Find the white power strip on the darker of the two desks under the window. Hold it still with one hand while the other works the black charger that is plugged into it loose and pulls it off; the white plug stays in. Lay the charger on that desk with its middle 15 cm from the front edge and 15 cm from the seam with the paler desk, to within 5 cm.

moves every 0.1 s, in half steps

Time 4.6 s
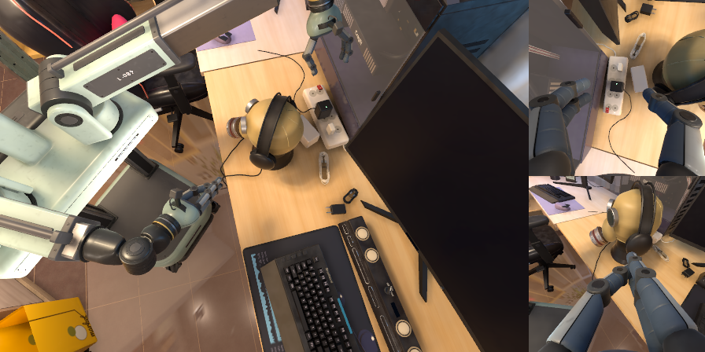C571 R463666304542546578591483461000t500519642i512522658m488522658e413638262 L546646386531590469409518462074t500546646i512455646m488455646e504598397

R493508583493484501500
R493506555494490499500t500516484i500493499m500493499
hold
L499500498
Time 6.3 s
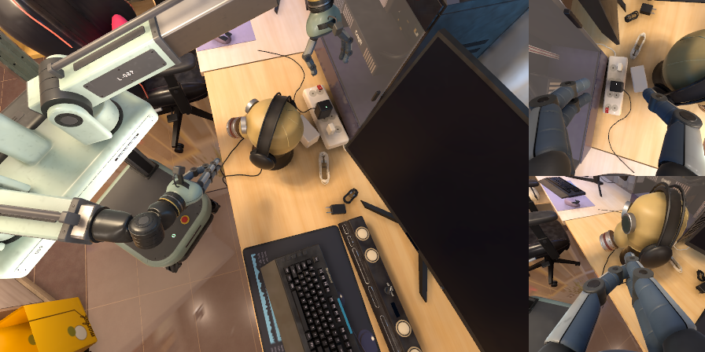C571 R461667315536549579593482469000t500515641i512519657m488519657e414637270 L546646386531590469409518462074t500546646i512455646m488455646e504598397

R500514500e502512499 L500514500e502510499
R500528500e502526499 L500528500e502526499
R500544500e502544499 L500546500e502542499
R500558500e502556499 L502558499e500556500
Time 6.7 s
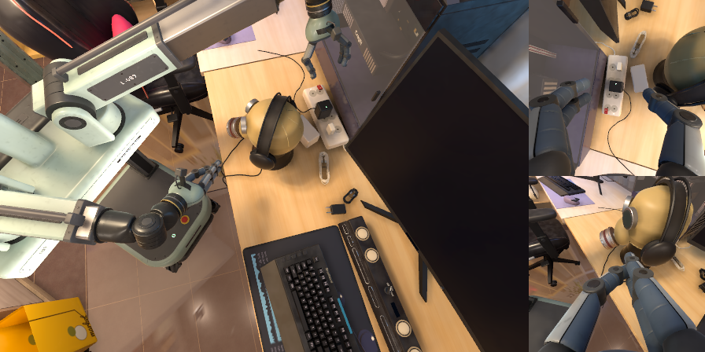C571 R461672315536549579593482469000t500516641i512519657m488519657e414641270 L546650386531590469409518462074t500546646i512455646m488455646e504601397

R499572498e502568499 L502570499e500566500
R499576498e502572499 L499576498e500570500
R500570497e502566499 L499570498e499564498
R502562499e502560499 L499562498e500560500
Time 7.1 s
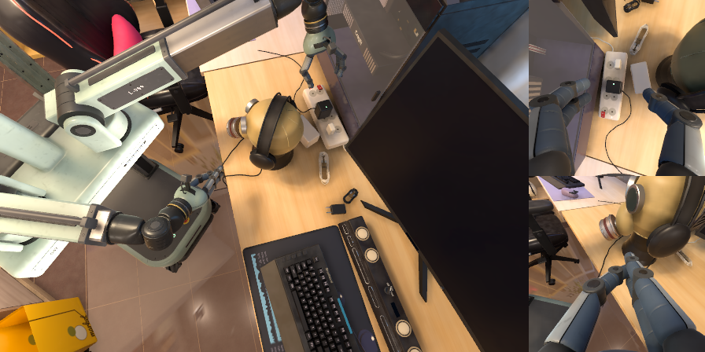C571 R461681315536549579593482468000t500516641i512519657m488519657e414651270 L546660386531590469409518462074t500546646i512455646m488455646e504612397

R500562500e502560499 L500562500e500558500
R500564500t500518484e502562499 L500564500e500562500
R500564500e502562499 L500564500e500560500
R500566500e502564499 L500566500e500562500
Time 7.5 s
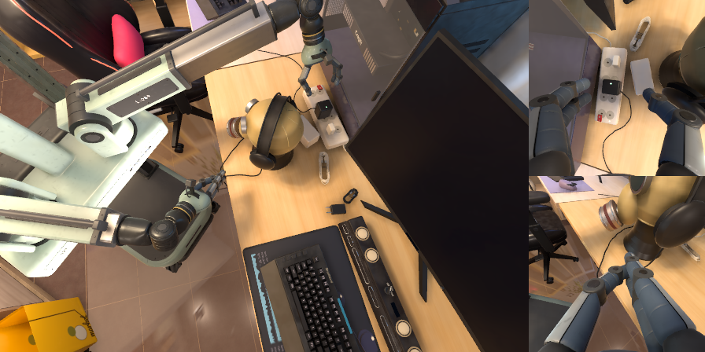C571 R461691315536549579593482469000t500516641i512519657m488519657e414661270 L546670386531590469409518462074t500546646i512455646m488455646e504622397

R499564498t500519483i500496500m500496500e502562499 L499564498e500560500
R499560498t500518484e502558499 L499560498e500556500
R499556498t500518483e502554499 L499556498e500552500
R500554500t500519481e502552499 L500554500e500550500
